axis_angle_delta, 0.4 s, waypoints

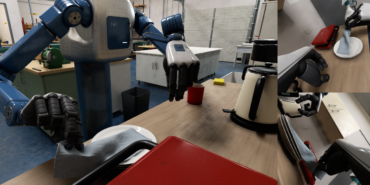R 648 -593 99, 91 -21 -35, 41 45 80, 0, tips 18 53 178, 34 69 178, 4 73 179, -15 61 79, -31 59 72. L 688 -213 133, 2 -2 -100, -73 68 -3, 25, tips 21 -44 177, 33 -90 178, 9 -90 178, -14 -57 94, -30 -56 85. Camera 989 -747 344, -62 71 -32, 75 66 0

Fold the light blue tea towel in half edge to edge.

right position: 0.1 0.5 0.6; rotation: -0.95 -0.14 0.28 7.8; thumb: 0.8 3.9 -1.6; index: -0.5 -1.5 -0.6; middle: 0.3 -1.7 -0.9; ring: 0.0 0.0 0.0; little: 0.1 0.0 0.0
left position: 0.0 0.0 0.0; gripper: 2.5; thumb: 0.0 0.0 0.0; index: 0.0 -0.1 0.0; middle: 0.0 0.0 0.0; ring: 0.0 0.0 0.0; little: 0.1 0.0 0.0
